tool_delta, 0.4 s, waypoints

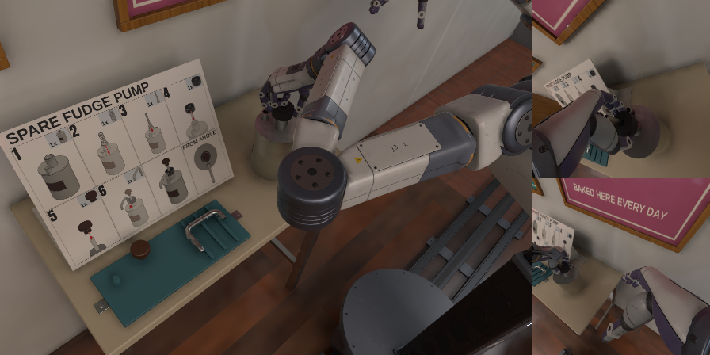R 368 440 901, -19 89 -42, -83 8 55, 96, tips 15 -12 123, 21 106 124, 4 106 125, -13 107 122, -28 104 102. L 118 597 715, 0 100 -1, 95 0 -30, 42, tips 15 -16 124, 24 -74 125, 6 -74 125, -10 -40 62, -21 -39 56. Base. Camera 796, 10 76 64, 99 -13 0

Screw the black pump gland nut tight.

R500500500 L500500504500500554485t501482497i499509498m500509498r500500496l500500497 B500500500
